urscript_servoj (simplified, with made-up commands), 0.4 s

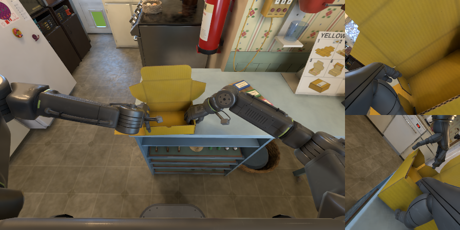R joints 50 43 -61 102 82 -63 -45, 491 -94 826, 10 0 -99, 0 100 0, 6, tips 13 34 102, 18 51 104, 4 53 104, -10 58 102, -23 53 92. L joints 94 41 -117 129 31 -75 117, 482 103 868, 11 -13 -99, -98 -17 -9, 81, tips 12 15 101, 18 -91 103, 3 -96 102, -10 -95 100, -24 -92 83. Torso joints 680. Base. Head 0 52. Camera 146 0 1343, 60 0 -80, 0 -100 0
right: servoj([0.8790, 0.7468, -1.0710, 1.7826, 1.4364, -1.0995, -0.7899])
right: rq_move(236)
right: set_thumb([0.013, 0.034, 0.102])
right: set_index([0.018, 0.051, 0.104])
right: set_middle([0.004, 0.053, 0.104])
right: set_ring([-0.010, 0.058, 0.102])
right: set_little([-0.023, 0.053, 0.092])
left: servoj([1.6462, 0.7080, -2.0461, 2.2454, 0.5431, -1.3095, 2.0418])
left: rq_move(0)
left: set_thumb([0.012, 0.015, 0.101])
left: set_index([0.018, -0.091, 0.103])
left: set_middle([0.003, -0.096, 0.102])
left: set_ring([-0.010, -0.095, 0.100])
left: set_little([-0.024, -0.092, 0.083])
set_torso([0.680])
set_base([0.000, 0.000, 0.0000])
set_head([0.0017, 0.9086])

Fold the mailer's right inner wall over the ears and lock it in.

right: servoj([0.8619, 0.7380, -1.0781, 1.7606, 1.4277, -1.0821, -0.8099])
right: rq_move(255)
right: set_thumb([0.015, 0.050, 0.094])
right: set_index([0.017, 0.041, 0.101])
right: set_middle([0.004, 0.047, 0.102])
right: set_ring([-0.010, 0.056, 0.102])
right: set_little([-0.023, 0.051, 0.092])
left: servoj([1.6418, 0.7086, -2.0476, 2.2307, 0.5602, -1.2888, 2.0309])
left: set_thumb([0.013, 0.015, 0.101])
left: set_index([0.018, -0.094, 0.101])
left: set_middle([0.003, -0.092, 0.105])
left: set_ring([-0.010, -0.095, 0.099])
left: set_little([-0.024, -0.093, 0.082])
set_base([0.000, 0.000, 0.0001])
